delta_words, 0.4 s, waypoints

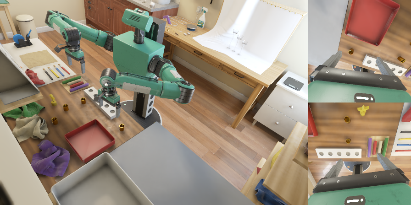R -383 692 1006, 0 100 0, -82 0 58, 110. L -136 741 718, 0 100 0, -82 0 57, 110. Base. Camera 1727, 10 67 74, 99 -14 0

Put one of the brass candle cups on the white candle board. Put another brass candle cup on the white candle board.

R right 4 down 12 near 7 cw 1 close 25 L right 7 down 8 away 3 cw 1 close 26
